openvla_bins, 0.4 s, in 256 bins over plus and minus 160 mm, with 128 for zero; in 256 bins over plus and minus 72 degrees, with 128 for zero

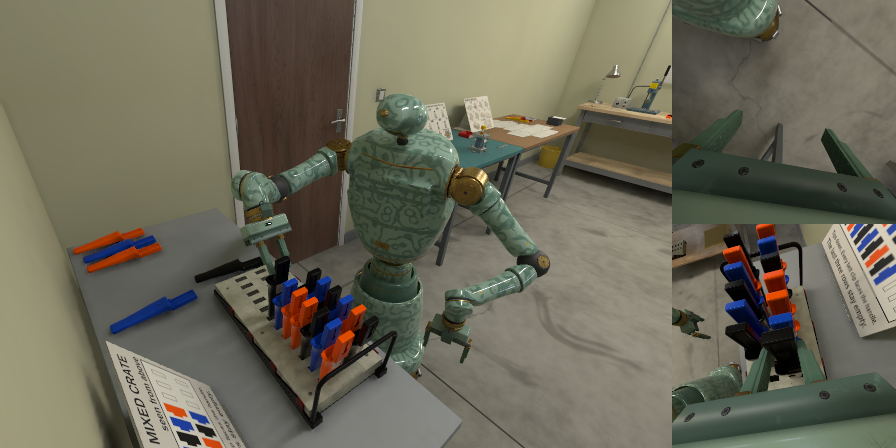R -140 105 837, 34 94 0, -76 28 -58, 35. L 353 414 1111, -6 87 49, 86 29 -42, 110. Base. Camera 1515, 6 -87 -49

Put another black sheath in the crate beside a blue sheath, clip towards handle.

126 145 140 128 128 128 69 128 128 128 128 128 128 255 128 128 128
